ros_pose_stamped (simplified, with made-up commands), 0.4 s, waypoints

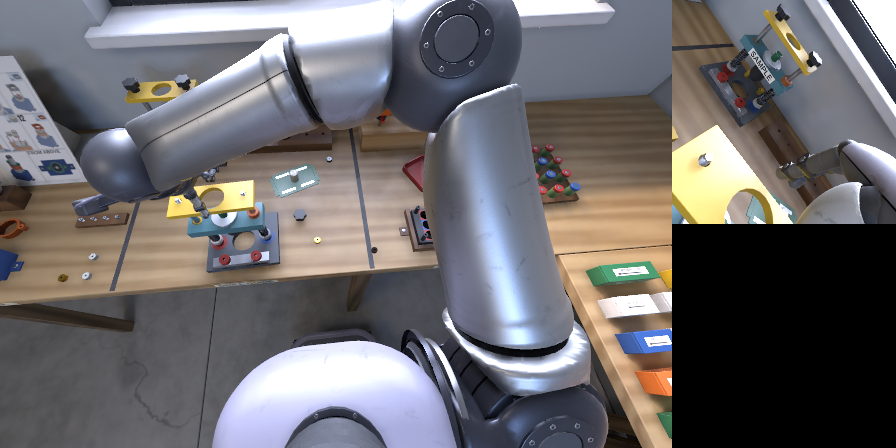R 396 194 232, 0 -3 -100, 100 7 -1, 75, tips 13 -5 105, 20 80 107, 5 83 105, -8 34 55. Base. Head -6 63. Camera 114 -6 614, 45 -5 -89, -10 -99 0
pose: {position: {x: 0.3964, y: 0.1939, z: 0.2316}, orientation: {x: 0.682, y: 0.732, z: -0.012, w: 0.008}}
gripper: {position: 0.0746}
thumb: {thumb_x: 0.0130, thumb_y: -0.0053, thumb_z: 0.1047}
index: {index_x: 0.0199, index_y: 0.0802, index_z: 0.1069}
middle: {middle_x: 0.0053, middle_y: 0.0835, middle_z: 0.1053}
ring: {ring_x: -0.0083, ring_y: 0.0338, ring_z: 0.0551}
base: {forward: 0.0000, left: 0.0000, turn_left: 0.000}
head: {pan: -0.100, tilt: 1.098}

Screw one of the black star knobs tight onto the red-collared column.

pose: {position: {x: 0.4209, y: 0.1308, z: 0.2377}, orientation: {x: 0.638, y: 0.770, z: -0.008, w: 0.006}}
gripper: {position: 0.0529}
thumb: {thumb_x: 0.0126, thumb_y: 0.0077, thumb_z: 0.1044}
index: {index_x: 0.0197, index_y: 0.0731, index_z: 0.1054}
middle: {middle_x: 0.0053, middle_y: 0.0712, middle_z: 0.1053}
ring: {ring_x: -0.0083, ring_y: 0.0339, ring_z: 0.0545}
base: {forward: 0.0001, left: 0.0001, turn_left: 0.000}
head: {pan: -0.099, tilt: 1.096}
